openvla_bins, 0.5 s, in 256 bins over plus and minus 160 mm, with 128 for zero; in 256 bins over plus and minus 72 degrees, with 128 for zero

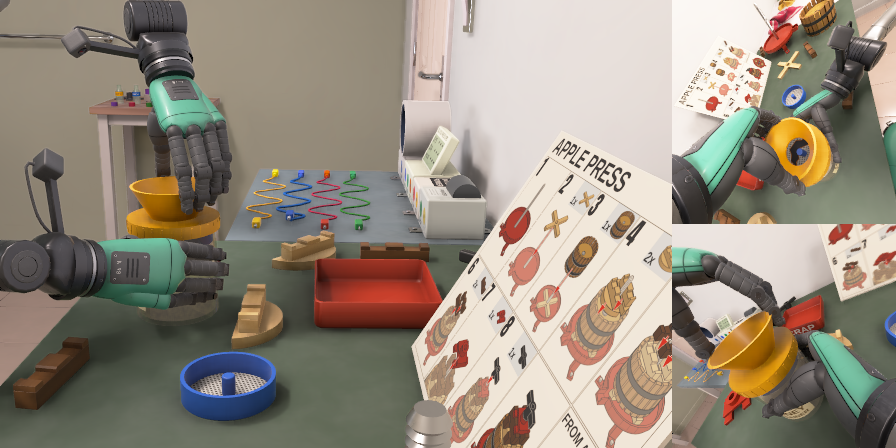R -197 42 857, 4 7 100, 100 3 -5, 95, tips 15 -9 124, 21 102 125, 4 101 126, -12 100 122, -27 97 106. L -190 -38 841, -3 96 29, -52 -26 81, 86, tips 14 10 123, 20 -95 125, 4 -86 126, -12 -84 121, -28 -86 110. Base. Camera 355, 2 -96 -28

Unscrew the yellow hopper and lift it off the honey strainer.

128 128 128 128 128 128 213 128 128 128 128 128 128 128 128 128 128 128 128 128 128 128 128 127 130 129 87 115 188 128 129 128 128 129 128 128 128 128 128 128 128 128 128 128 128 128 128
